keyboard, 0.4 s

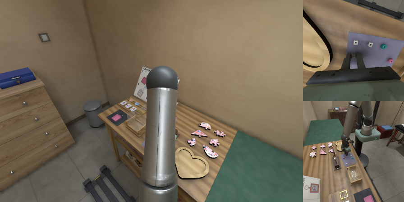R 90 742 497, 0 100 0, -93 0 36, 17. Base. Camera 759, 0 60 80, 100 0 0

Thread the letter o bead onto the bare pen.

> x4
